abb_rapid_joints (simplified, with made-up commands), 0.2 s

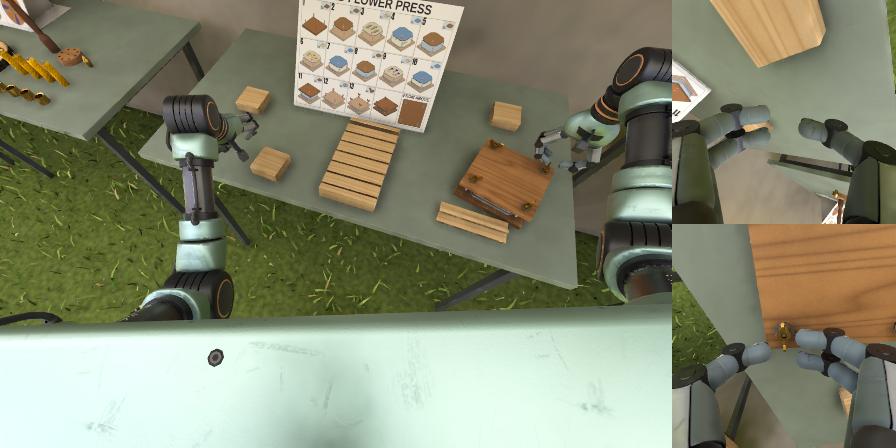R joints 35 42 69 35 -108 -65, 528 -548 86, 0 0 -100, 64 77 0, 21, tips 0 -20 129, 12 18 130, -12 18 131. L joints 21 -1 101 0 -87 -55, 634 231 86, 58 -1 -82, -47 82 -34, 24, tips 0 22 129, 12 -20 131, -12 -20 130. Torso joints 672. Base. Camera 116 -4 613, 45 -1 -89, -3 -100 0
T_ROB_R: MoveAbsJ [35.3,41.9,69.2,34.9,-108.5,-65.2], v10, fine, tool0;
T_ROB_R: g_MoveTo 21.2;
T_ROB_R: Set_thumb [0.0,-20.1,129.0];
T_ROB_R: Set_index [11.5,18.0,130.3];
T_ROB_R: Set_middle [-11.5,18.4,130.7];
T_ROB_L: MoveAbsJ [21.4,-0.8,101.2,-0.4,-87.3,-54.9], v10, fine, tool0;
T_ROB_L: g_MoveTo 24.2;
T_ROB_L: Set_thumb [0.0,21.5,129.3];
T_ROB_L: Set_index [11.5,-19.9,130.6];
T_ROB_L: Set_middle [-11.5,-19.6,130.5];
Set_torso [671.9];
Set_base [0.0,0.0,0.0];

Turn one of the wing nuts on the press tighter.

T_ROB_R: MoveAbsJ [35.2,41.9,69.2,35.1,-108.4,-65.2], v10, fine, tool0;
T_ROB_R: g_MoveTo 21.3;
T_ROB_R: Set_thumb [0.0,-20.0,129.0];
T_ROB_R: Set_index [11.5,17.6,130.3];
T_ROB_R: Set_middle [-11.5,19.1,130.6];
T_ROB_L: MoveAbsJ [21.4,-0.9,101.4,-0.5,-87.4,-54.9], v10, fine, tool0;
T_ROB_L: g_MoveTo 24.6;
T_ROB_L: Set_index [11.5,-20.0,130.6];
T_ROB_L: Set_middle [-11.5,-19.9,130.6];
